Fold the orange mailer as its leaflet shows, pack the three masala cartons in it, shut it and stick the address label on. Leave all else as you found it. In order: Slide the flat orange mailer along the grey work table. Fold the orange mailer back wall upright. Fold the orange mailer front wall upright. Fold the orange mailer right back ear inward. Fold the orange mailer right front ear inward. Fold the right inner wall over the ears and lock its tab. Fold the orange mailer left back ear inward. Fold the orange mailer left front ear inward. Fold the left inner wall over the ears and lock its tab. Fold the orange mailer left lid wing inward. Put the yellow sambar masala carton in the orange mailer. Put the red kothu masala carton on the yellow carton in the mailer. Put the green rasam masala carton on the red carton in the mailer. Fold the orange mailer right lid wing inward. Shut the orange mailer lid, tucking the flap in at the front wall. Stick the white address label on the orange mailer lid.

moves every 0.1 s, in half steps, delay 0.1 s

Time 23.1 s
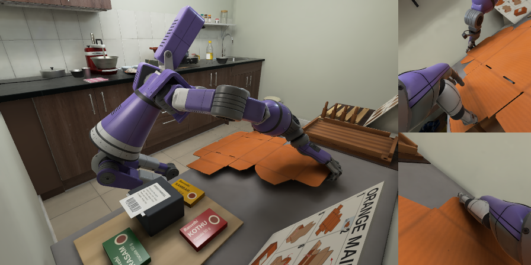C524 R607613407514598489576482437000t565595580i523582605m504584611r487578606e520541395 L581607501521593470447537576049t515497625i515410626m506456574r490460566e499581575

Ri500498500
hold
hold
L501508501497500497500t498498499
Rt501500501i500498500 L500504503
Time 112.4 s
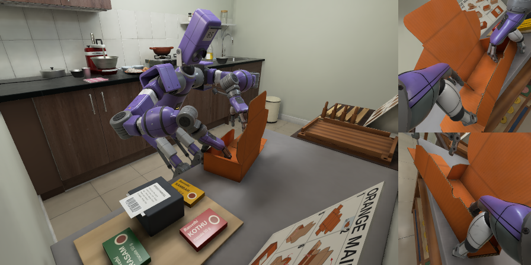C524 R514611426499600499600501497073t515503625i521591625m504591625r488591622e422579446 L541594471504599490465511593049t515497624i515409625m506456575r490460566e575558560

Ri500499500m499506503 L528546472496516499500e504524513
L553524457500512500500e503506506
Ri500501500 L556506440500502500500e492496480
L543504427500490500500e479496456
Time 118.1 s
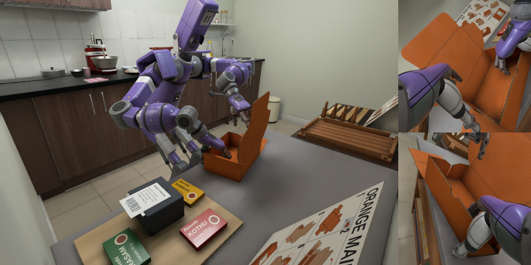C524 R514611426499600499600501497073t515503625i521591626m504591625r488591622e421569450 L545584457526596487470521593071t515512623i515395623m506456575r490460566e566535550

L511516545502528476500e529484547
L517518545502526476500
L519522548502526476500
Rm498504503 L522526548502526476500
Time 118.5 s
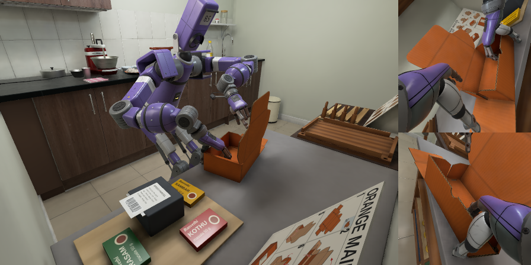C524 R514611426499600499600501497073t515503625i521591625m504591625r488591622e421569450 L549587468540589480494525597071t515512623i515395623m506456575r490460566e572533561

L525530551503526475500
L525534554503526475500e522502557
Rm497505503 L524536555503526475500
L522536557504526473500
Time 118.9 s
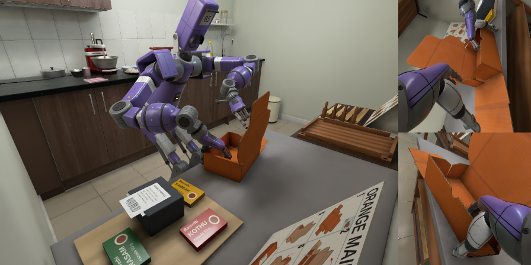C524 R514611426499600499600501497073t515503625i521591625m504591625r488591622e421569450 L554594480552580471518523596071t515512623i515395623m506456575r490460566e577534573

L519538560504526473500
L514542565504526473500e512514564
Ri500500501 L505542565503524475500e509514561
L495544572504524473500
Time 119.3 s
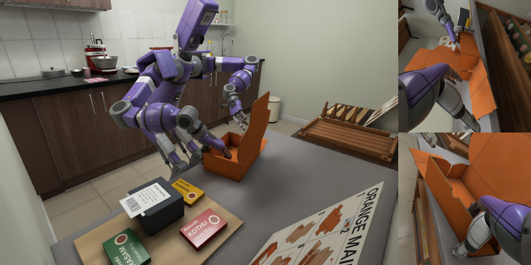C524 R514611426499600499600501497073t515503625i521591625m504591625r488591622e421569450 L557601494561570462539515591071t515512623i515395623m506456575r490460566e580538587

L485544576506526475500
Rm498505503 L475544578506526475500e498544575
L470540575506522477500e491558582
L480526548504514484500e491540557
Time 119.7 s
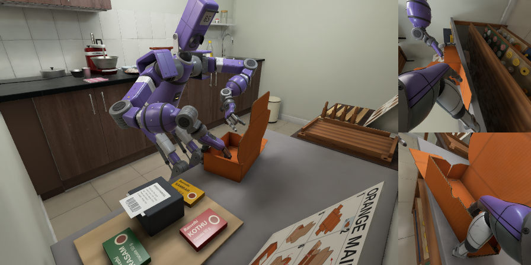C524 R514611426499600499600501497073t515503625i521591626m504591625r488591622e421569450 L551609511565559453557503582071t515512623i515395623m506456575r490460566e579547603

L493510516
hold
hold
Ri500500499
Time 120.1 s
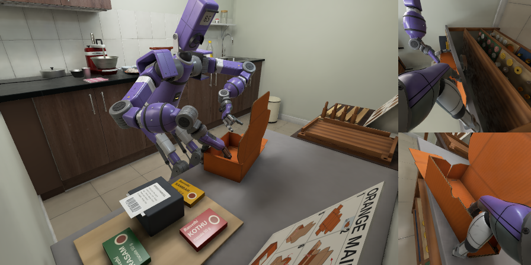C524 R514611426499600499600501497073t515503625i521591626m504591625r488591622e421569450 L550610513566557451559500581071t515512623i515395623m506456575r490460566e579549606

hold
hold
Rm499505503
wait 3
Li502499500m500500505r500501501
Rm498505503 Li504499501m499495524r500502515
Li505499501m498470544r498489540
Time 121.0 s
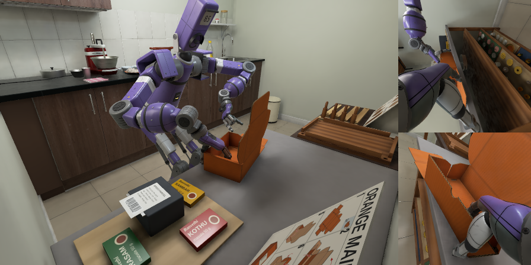C524 R514611426499600499600501497073t515503625i521591625m504591625r488591622e421569450 L550610513566557451559500581071t515512623i516394623m506457578r490460567e579548606

Li504500501m497447543r497450553
Lm498445526r497434539
Lm501469507r499445515
Li501500500m501484500r501478500
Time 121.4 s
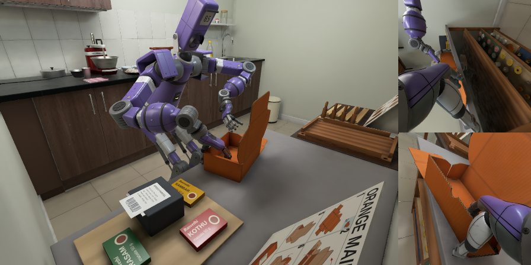C524 R514611426499600499600501497073t515503625i521591625m504591625r488591622e421569450 L550610513566557451559500581096t515512623i520394624m503401626r487401623e579548606

Lr501492498
L504508496
L506530497497496494500m500498500
L507554496492492489500
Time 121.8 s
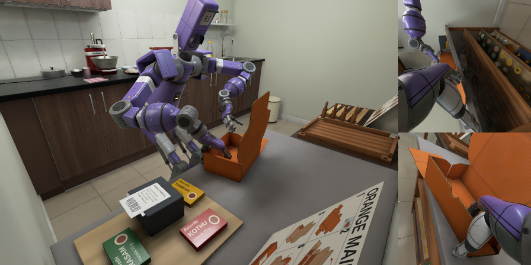C524 R514611426499600499600501497073t515503625i521591625m504591625r488591622e421569450 L551611513566557451559500581096t515512623i521394624m504394625r488394621e579549606

L507566496490490487500e480580500
Rm497505503 L513562493493492487500e479570501
L538540476496496493500e492530494
L558510462e504492490
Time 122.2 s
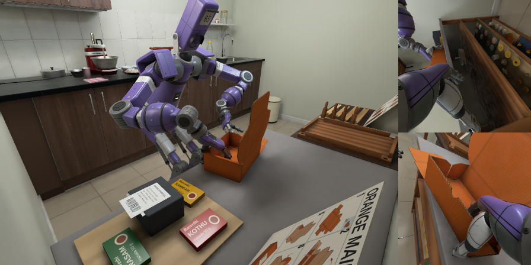C524 R514611426499600498600501497073t515503625i521591625m504591625r488591622e421569450 L555624511574547453553500584096t515512623i521394624m504394625r488394621e575564604

L544466471e511466497
R492538500m498505503 L516432485e513452502
L500416486503500503500e516440496
L495410477506500509500r498500501
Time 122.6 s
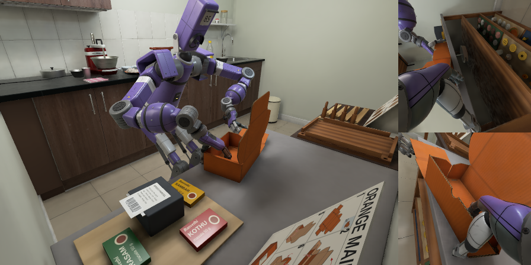C524 R514611426499600499600501497073t515503625i521591625m504591625r488591622e421569450 L560612507574548453554500584096t515512623i521394624m504394625r489393621e578554604

L489410466507502513500
Ri500500501 L483412455507506518500
L482420439508506523500e507416453
L486428426510506524500e502410442
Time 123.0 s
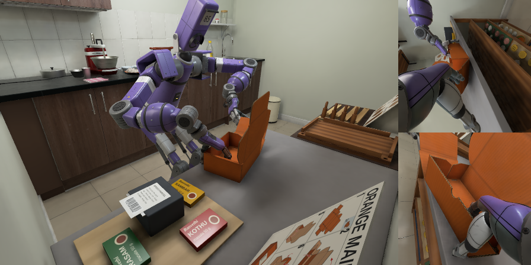C524 R514611426499600499600501497073t515503625i521590626m504591625r488591622e421569450 L557593498566559453557503582096t515512623i521394624m504394625r487394622e580538597

L495444415508508526500e492424435
L506456407508506526500
L520470404507504521500
Rm499504503 L529484410504504516500r501500499
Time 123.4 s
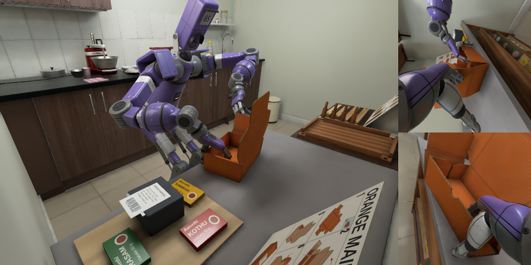C524 R514611426499600499600501497073t515503625i521590626m504591625r488591622e421569450 L557584480552572454559508580096t515512623i521394624m504394626r487393622e578523582

L535494421503504511500
Ri500501499 L534500430500504511500i500502501r501502500
L520506446491510511500t500495502i500505502m500501500r500502500
L506512460486516511500t500491502i500507502m500502500
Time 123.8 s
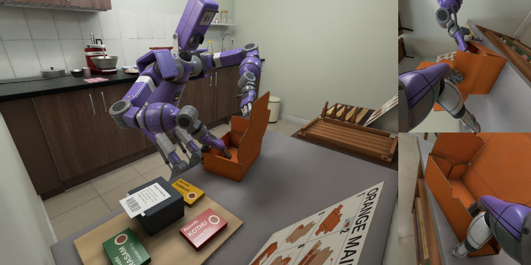C524 R514611426499600499600501497073t515503625i521591625m504591625r488591622e421569450 L562583465544575451562514577096t515511623i521397625m504394626r488395622e575520572

L502516467482518513500t500489503i500506502m500503500
L502516467480520511500t500502500i500496499m500500499
L502522467479520513500i500491498m500499500
L499526465479520513500i500489497
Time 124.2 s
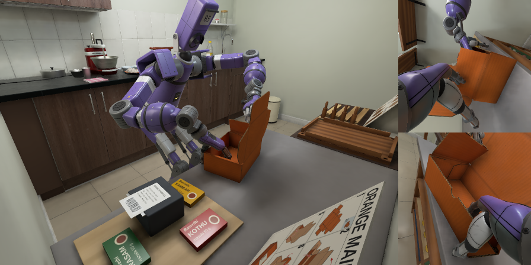C524 R514611426499600498600501497073t515503625i521591625m504591625r488591622e421569450 L562585458529570435571531564094t515507624i521401626m504396625r488395621e576530572

L497530466480522514500i500490497
L497528469482520513500t500496501i500501500m500504500r500504500
L495528472487512507500t500494501i500504501r500505500
L490524473494504503500i501507501m500504500r500505500
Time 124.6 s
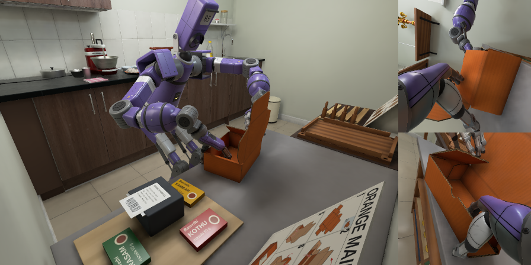C524 R514611426499600498600501497073t515503625i521591625m504591625r488591622e421569450 L560590452513563423575544549094t515506625i520396625m504398625r488399621e575541567

L486522474t500497500i501507501m500505500r500504500
L487520476t500498500i500503501m500501500r500505500
L489518480504496499500t500486501i500508501m500504500
L492516486507494496500t501474501i500514502m500507500r500504500
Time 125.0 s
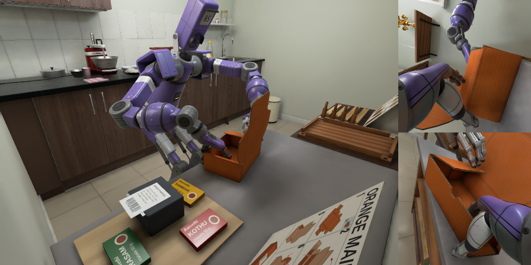C524 R514611426499600498600501497073t515503625i521591625m504591625r488591622e421569450 L557594448513563423575545549083t515500625i520403626m504402625r488404621e573545563

L490514487509492494500t501468499i500518501m500510500
L492514489510490493500t501479498i500515500m500509500r500504500
L490514490513488493500t501490498i500508499r500506500
L487516490517486492500t502497499i501502499m500502500r500506500
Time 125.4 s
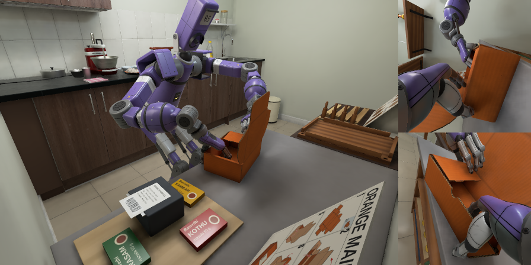C524 R514611426499600498600501497073t515503625i521591625m504591625r488591622e421569450 L556596447521566428573538556053t513483626i520417627m504412625r488408621e572545562

L487518490518484490500t503504499i501496499m500498499
Rm499505503 L486518491518484490500t503506500i501494500m500497500r500502500
L490518493517484489500t502496499i500503499m500506500r500503500
L496518496517482489500t500493499r500509500
